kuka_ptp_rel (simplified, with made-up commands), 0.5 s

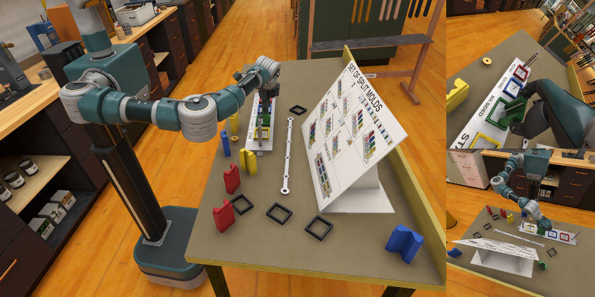R joints 82 5 -86 72 100 -58 -31, 524 215 945, -1 0 -100, -5 100 0, 49, tips 14 14 124, 23 77 125, 6 78 125, -11 43 56, -22 42 51. Torso joints 685. Base. Camera 640 -692 1481, -27 73 -62, 96 23 -14

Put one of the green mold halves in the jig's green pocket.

PTP_REL {A1 -0.44, A2 -0.09, A3 -0.09, A4 -0.30, A5 -0.19, A6 0.20, A7 -0.32}
GRIP(52.6)
SET_thumb({thumb_x -1.0, thumb_y -25.5, thumb_z 4.9})
SET_index({index_x 1.2, index_y 13.6, index_z 1.9})
SET_middle({middle_x -0.2, middle_y 13.4, middle_z 3.2})
